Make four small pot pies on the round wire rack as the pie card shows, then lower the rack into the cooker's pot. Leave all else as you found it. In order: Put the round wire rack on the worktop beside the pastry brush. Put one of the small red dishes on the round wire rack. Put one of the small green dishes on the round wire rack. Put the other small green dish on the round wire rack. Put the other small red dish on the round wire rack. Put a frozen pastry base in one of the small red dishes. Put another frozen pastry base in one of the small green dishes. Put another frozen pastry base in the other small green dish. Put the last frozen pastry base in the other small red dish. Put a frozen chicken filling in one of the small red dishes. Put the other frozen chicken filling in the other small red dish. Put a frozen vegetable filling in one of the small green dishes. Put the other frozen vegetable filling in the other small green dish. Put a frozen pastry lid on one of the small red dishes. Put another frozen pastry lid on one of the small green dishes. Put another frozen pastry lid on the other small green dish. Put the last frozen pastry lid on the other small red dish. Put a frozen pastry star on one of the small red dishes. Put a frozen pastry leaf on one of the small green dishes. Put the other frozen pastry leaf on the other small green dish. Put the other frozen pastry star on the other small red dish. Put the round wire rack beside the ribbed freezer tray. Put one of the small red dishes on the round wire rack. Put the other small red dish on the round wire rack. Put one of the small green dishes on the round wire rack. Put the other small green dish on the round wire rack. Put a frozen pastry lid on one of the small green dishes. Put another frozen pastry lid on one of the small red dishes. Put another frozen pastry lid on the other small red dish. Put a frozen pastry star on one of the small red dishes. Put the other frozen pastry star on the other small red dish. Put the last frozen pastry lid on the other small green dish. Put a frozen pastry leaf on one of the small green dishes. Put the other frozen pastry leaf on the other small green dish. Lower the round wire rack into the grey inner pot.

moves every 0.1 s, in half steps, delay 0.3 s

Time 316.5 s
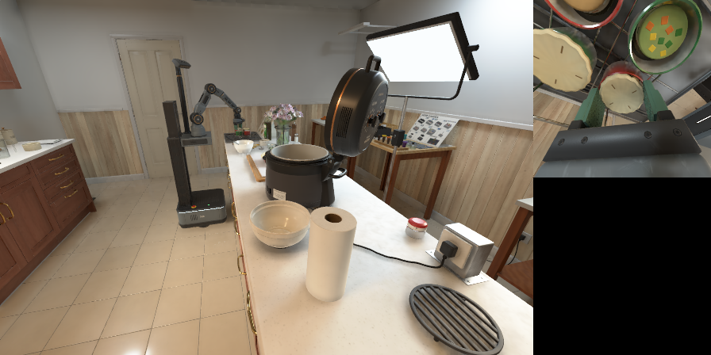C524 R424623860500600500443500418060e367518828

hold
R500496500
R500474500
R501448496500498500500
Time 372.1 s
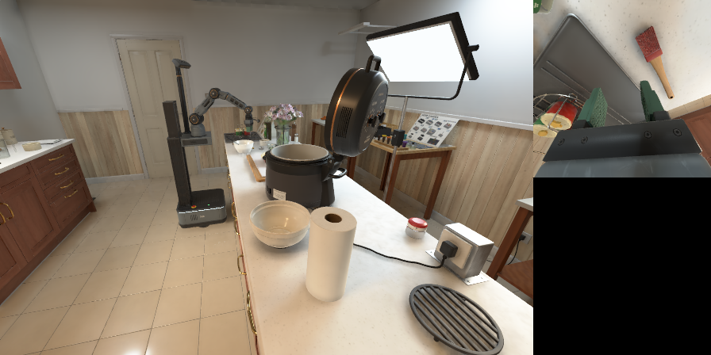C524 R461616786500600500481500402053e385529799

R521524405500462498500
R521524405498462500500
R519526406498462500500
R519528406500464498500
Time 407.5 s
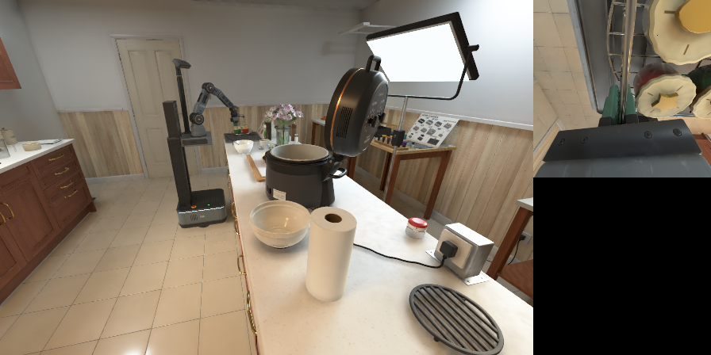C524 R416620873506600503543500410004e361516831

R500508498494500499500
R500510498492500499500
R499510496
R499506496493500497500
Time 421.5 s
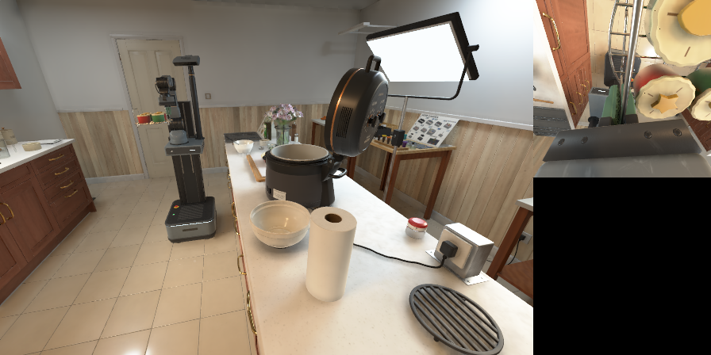C524 R330555637503600495411500453004e309506720

B534497445
B530498451
B526498458
B522498465
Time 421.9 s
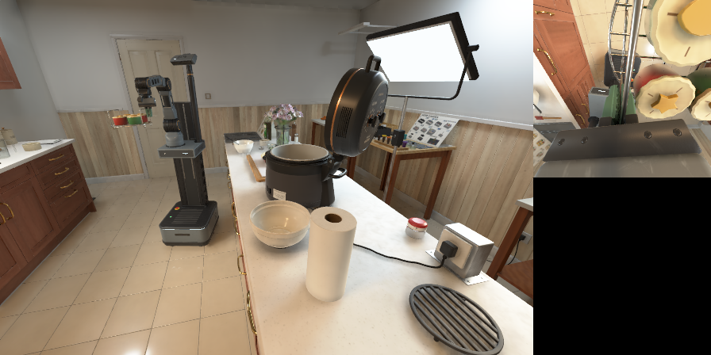C524 R308555617502600494404500472004e305506704

B518498472
R501492502497498507500 B513499480
B509499487
B504499493
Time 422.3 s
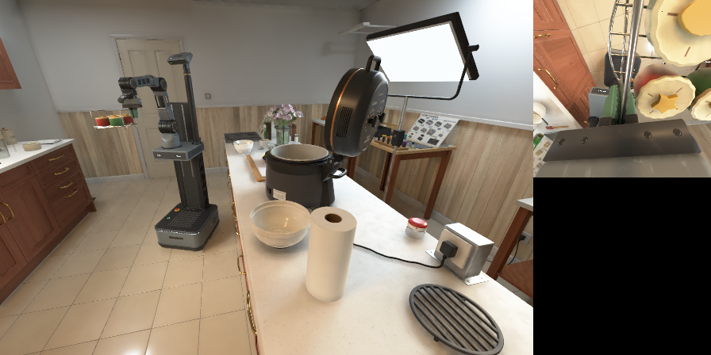C524 R293555607501600494401500485004e301506694

B504499497
R500494503 B509499498
B519499499
B528499501
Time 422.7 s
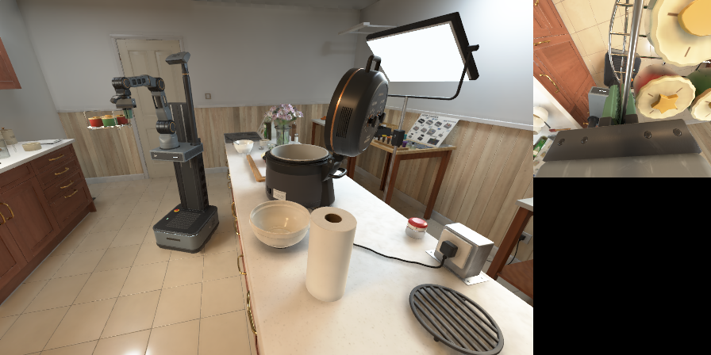C524 R289555605501600494401501487004e300506692

B537499507
B544500509
B552500510
R499494498499500508500 B558501509
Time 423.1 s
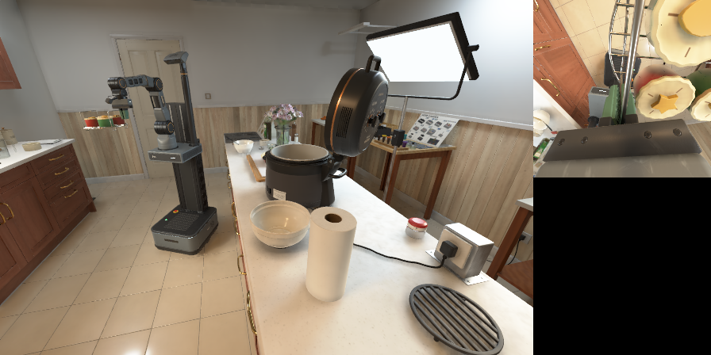C524 R284555596501600494401501489004e297506681

B563501508
B567501507
B570502506
B572502506
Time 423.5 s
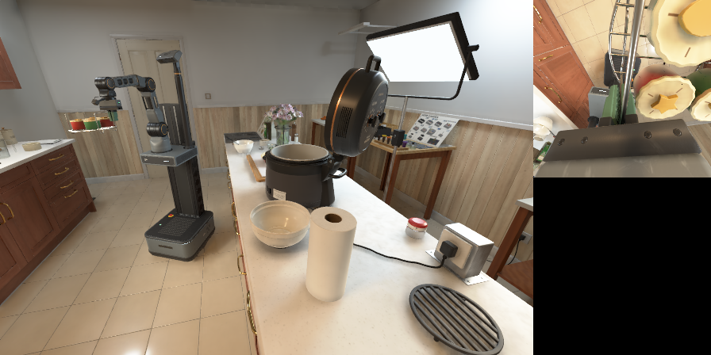C524 R280555574501600494401500489004e292506658

B572502503
B571502501
B569502500
B566502499
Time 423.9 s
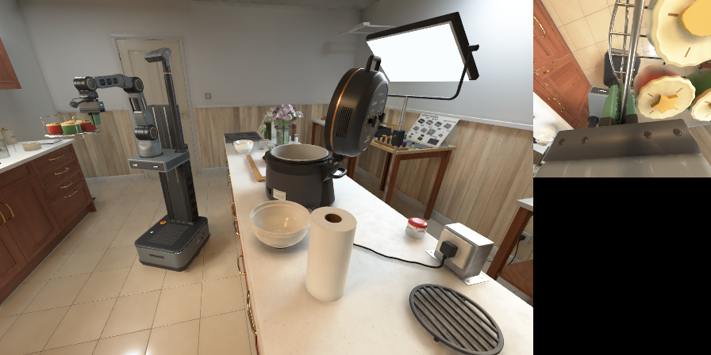C524 R274555545501600495401500488004e285506629

B561501497
B555501497
B548501497
B541501498
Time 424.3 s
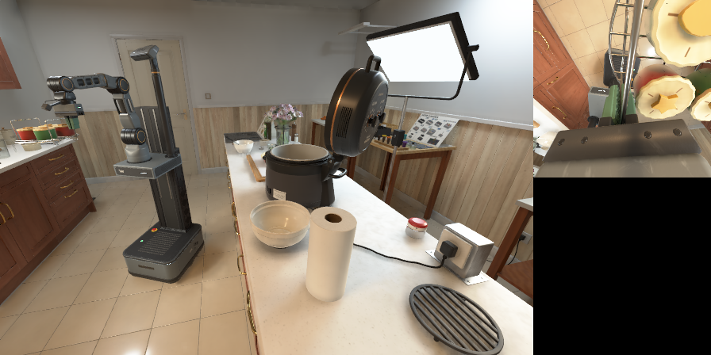C524 R268555517501600495401500487004e279506601

B533501497
B524501498
B514501498
B506501499
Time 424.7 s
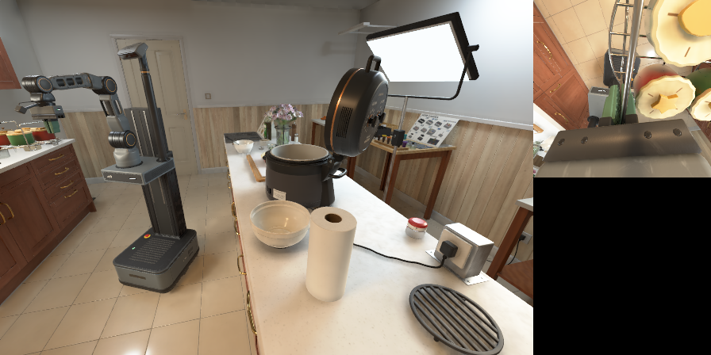C524 R263555498501600495401500488004e274506584

B503501503
B505501509
B509501516
B512501521
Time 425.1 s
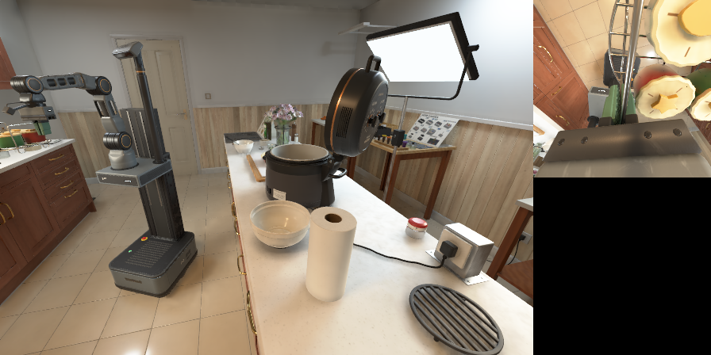C524 R261555493501600495401500488004e273506580

B516501526
B520502531
B524502536
B527502539
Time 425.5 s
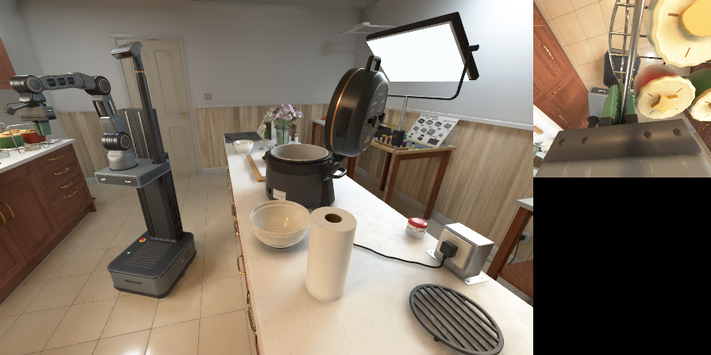C524 R266555488501600495401500483004e274506575

R500494500 B530502542
B534502548
B537502553
B539503558
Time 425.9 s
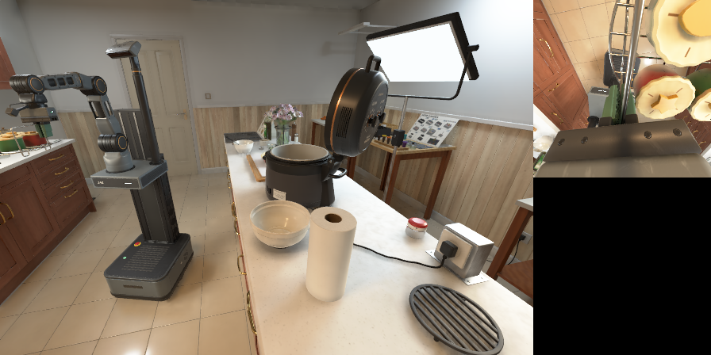C524 R278555477501600495404500471004e275506563

B541503563
R501492502 B544503566
B546503568
B548504573
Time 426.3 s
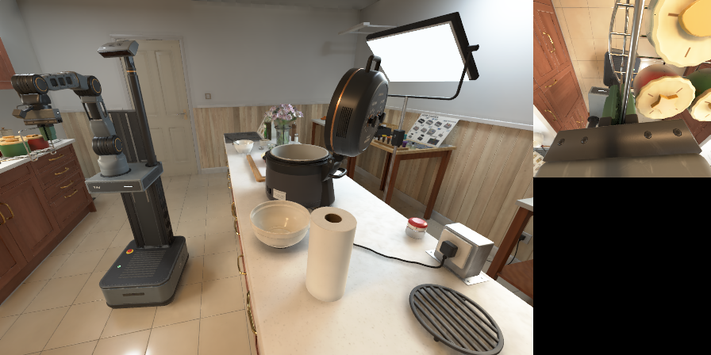C524 R297555463502600495411500455004e280506547

B550504576
B552504578
B552504578
B554504582
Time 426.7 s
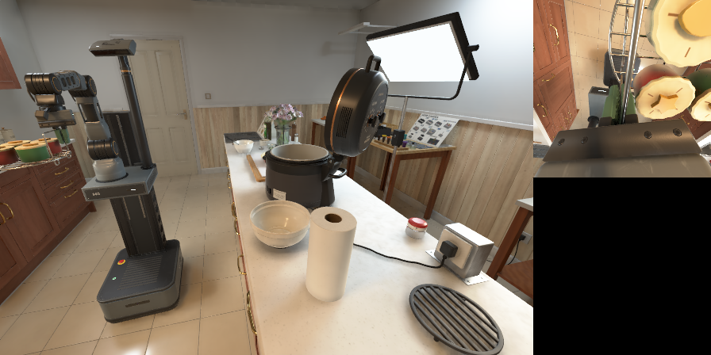C524 R325555451503600496422500437004e290506528

B554505583
B555505585
B556505585
B556505583
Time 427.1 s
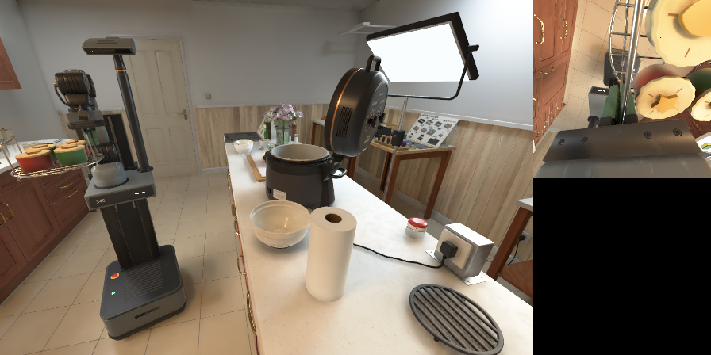C524 R358555444504600497440500420004e305506511

R500494500495500502500 B556505584
B555504583
B554504581
B553504581
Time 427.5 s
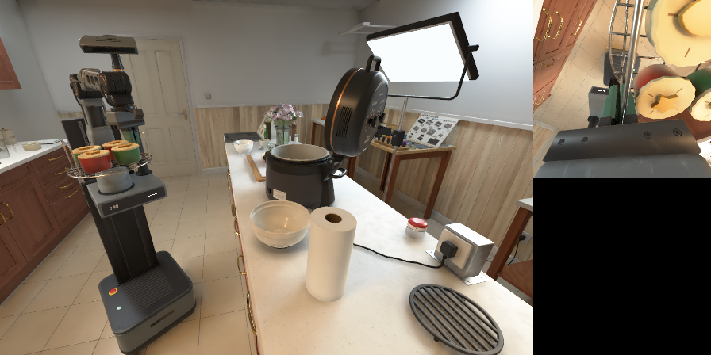C524 R394555446505600498463500407004e326506497

B552504580
B550504577
B549504574
B547504571
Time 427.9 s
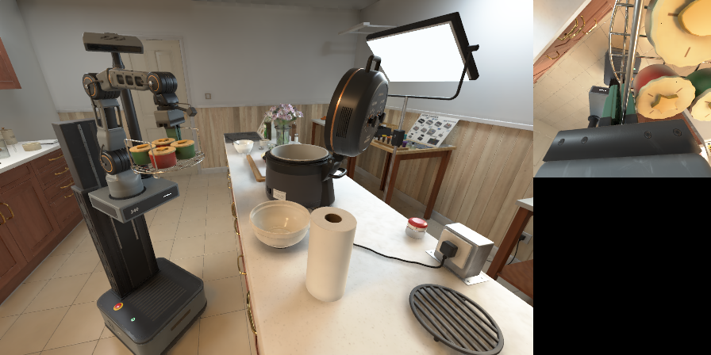C524 R427555457505600500488501401004e348506489

R499492499 B545503567
B543503564
B541503560
R499494498 B538502557
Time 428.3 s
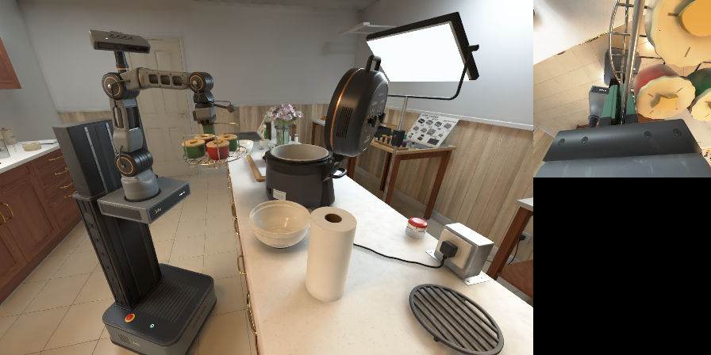C524 R453555474505600501511501401004e369506487

B535502551
B532502546
B529501542
B526501535
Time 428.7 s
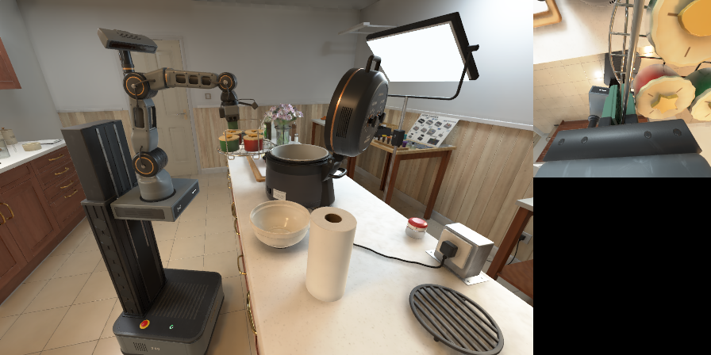C524 R472555492504600502529501404004e386506489

R499492496493500494500 B523501532
B519501527
B515501521
B511500517
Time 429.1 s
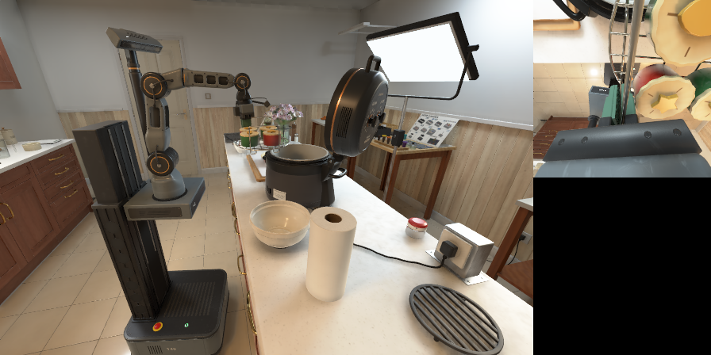C524 R483555507504600503541501409004e398506492

R499494496 B508500513
B505500508
hold
hold
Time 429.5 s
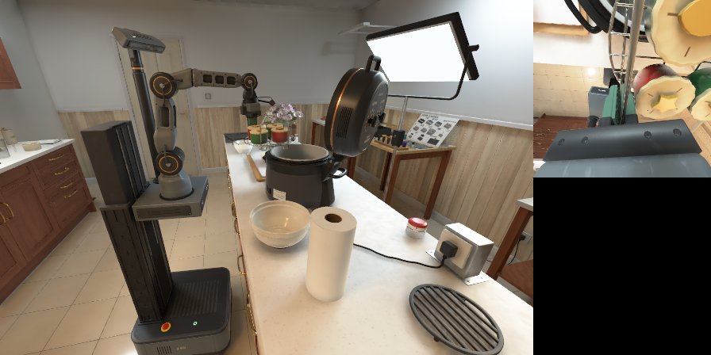C524 R488555514505600503547500412004e402506494

hold
hold
hold
hold
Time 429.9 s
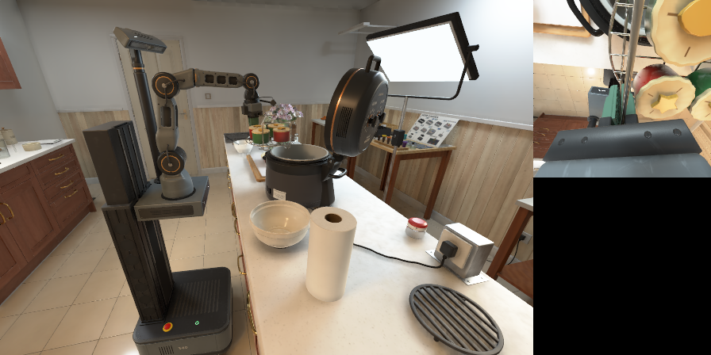C524 R488555514505600503547500412004e403506494

hold
R505494503 B500500500
R510494506
R514494507
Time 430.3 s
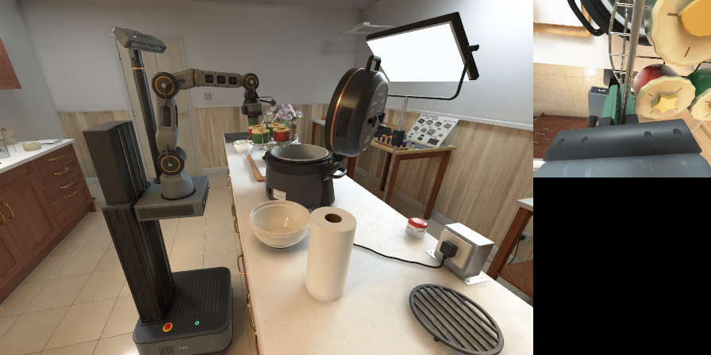C524 R488555515505600503548500412004e403506494

R519492507
R525492510
R530494513
R535496514
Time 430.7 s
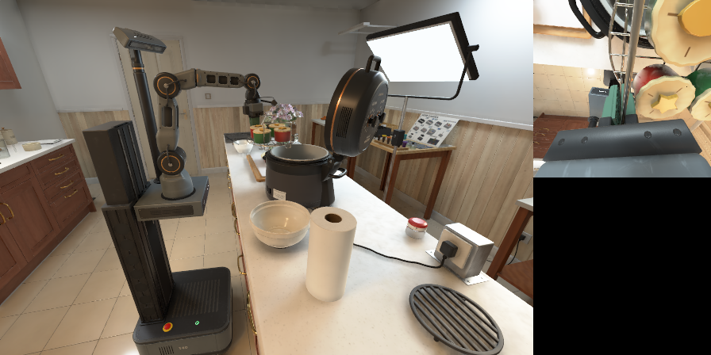C524 R491555516504600503548500412004e406507495

R537496515
R540496518
R543496520
R543496520
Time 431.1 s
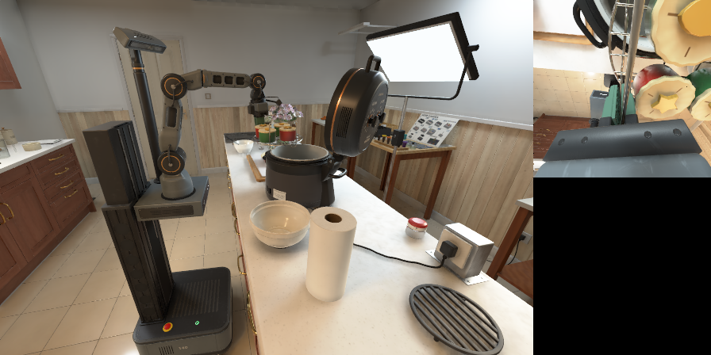C524 R497555519504600502548500412004e414508497

R542498518
R540500518
R540502518
R540502518
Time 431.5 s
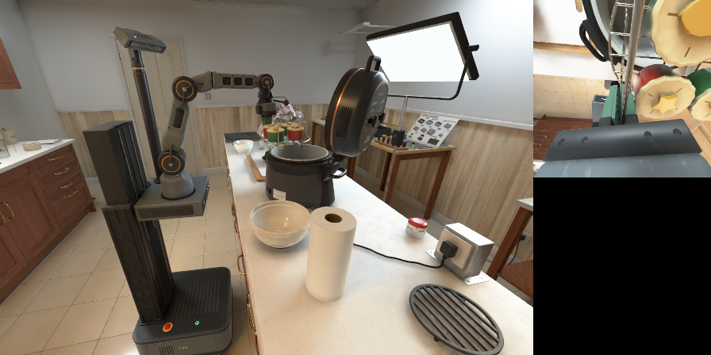C524 R506556523504600502548500412004e423511500

R538504517
R533506514
R528506513
R523506510
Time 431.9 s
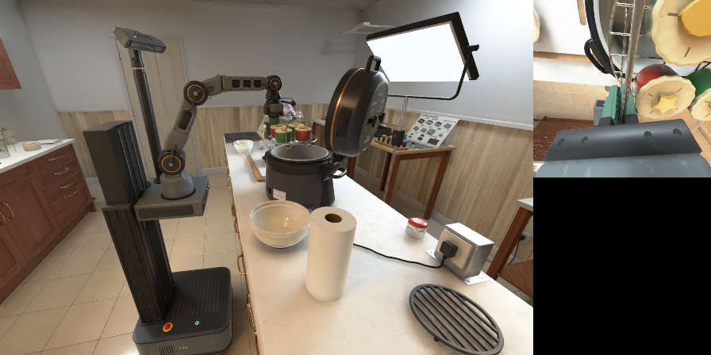C524 R515558527504600502548500412004e432516503

R519506507
R514504505
R509502502
R504498501
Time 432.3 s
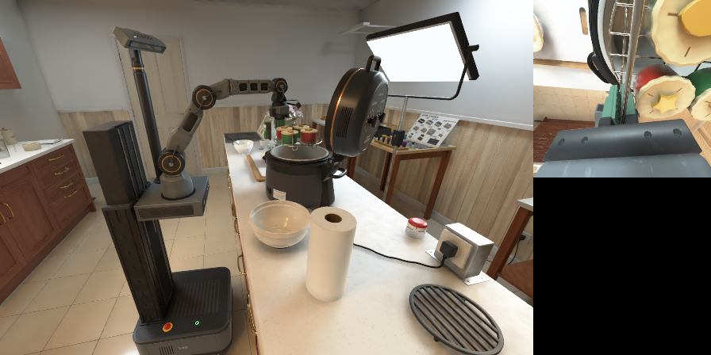C524 R521561530504600502548500412004e438520505

hold
R499492498
hold
R499494498
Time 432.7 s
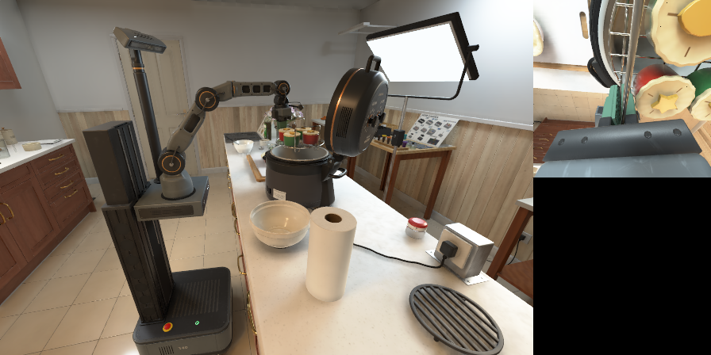C524 R523562531504600503548500412004e439521506

R499498498
R501502498
R501508498
R501512496
R501518496
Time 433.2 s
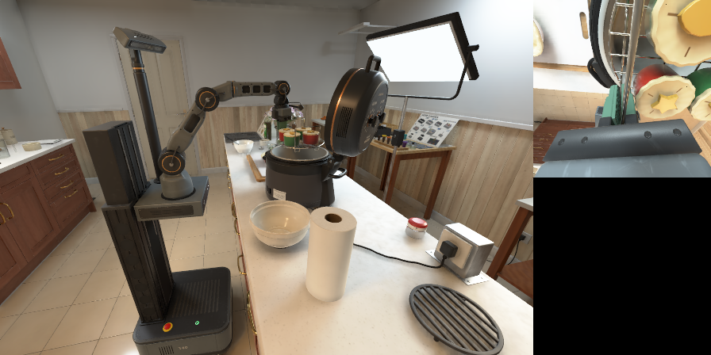C524 R523563531505600503548500412004e439520506

R503520495495500495500
R503526495497500497500
R501530496498500499500
R499532496498500499500
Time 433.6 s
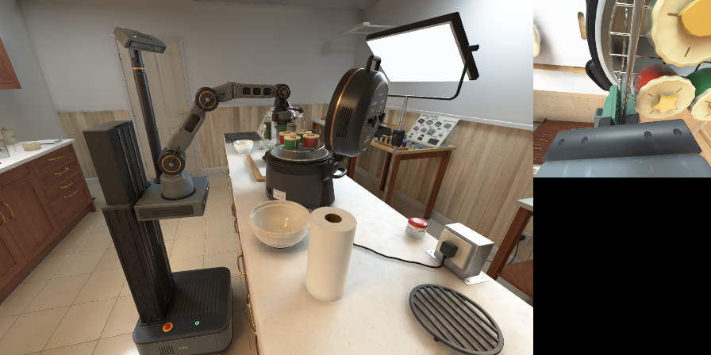C524 R523568530504600503548500412004e439520505

R501532498499500498500
R501532498499500498500
R501532496500500500500
R499532498
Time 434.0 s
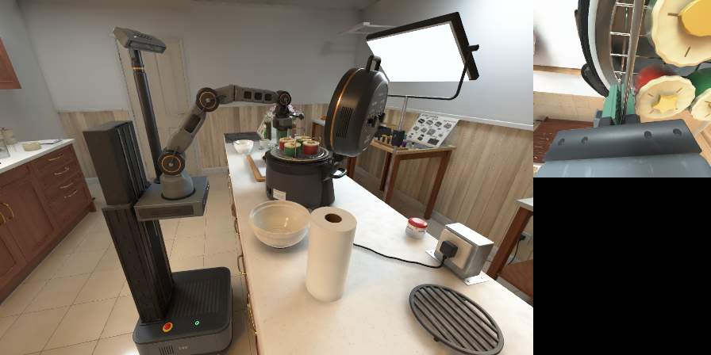C524 R523576530502600505548503412004e440521505

R499532498498500499500
R501530498499500498500
R501528496499500498500
R501526496499500496500
